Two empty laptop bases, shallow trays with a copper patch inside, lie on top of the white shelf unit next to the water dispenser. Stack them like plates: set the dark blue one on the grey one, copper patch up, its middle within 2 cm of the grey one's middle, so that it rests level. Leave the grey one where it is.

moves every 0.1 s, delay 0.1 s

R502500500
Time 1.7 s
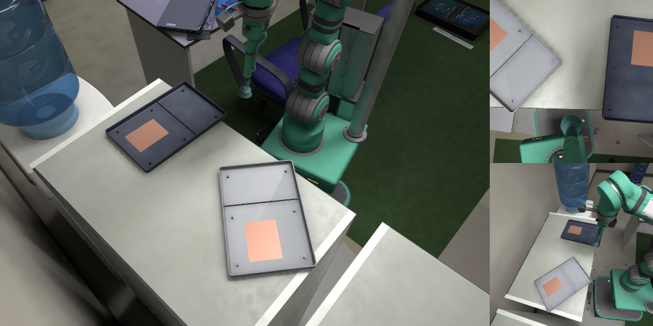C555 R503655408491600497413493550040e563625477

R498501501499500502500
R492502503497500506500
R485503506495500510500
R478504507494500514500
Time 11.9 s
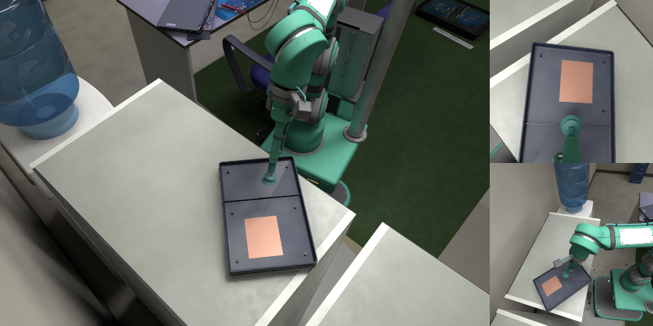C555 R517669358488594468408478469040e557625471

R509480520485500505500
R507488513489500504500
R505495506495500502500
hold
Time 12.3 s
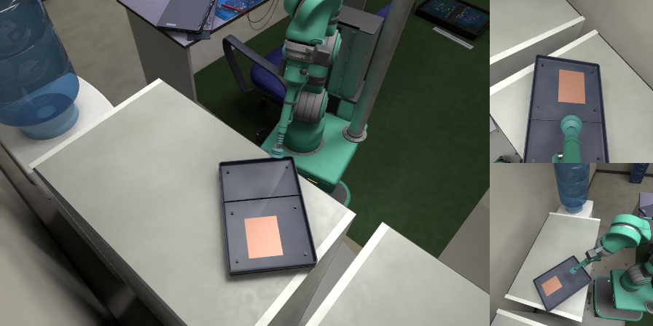C555 R520660367481583448410464476040e565628494

hold
hold
R502499501
hold
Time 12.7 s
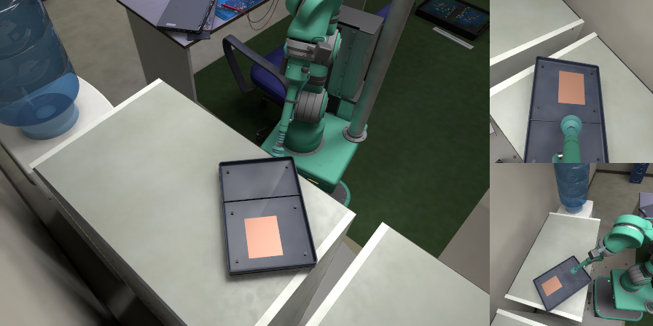C555 R520660367481583447410464476040e565628494

hold
hold
hold
hold
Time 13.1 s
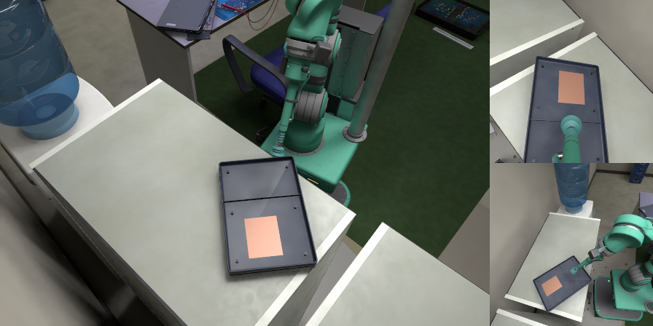C555 R520660367481583447410464476040e565628494

hold
hold
hold
hold
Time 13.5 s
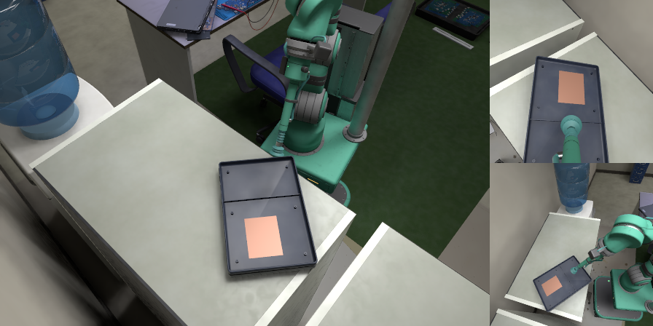C555 R520660367481583447410464476040e565628494

done
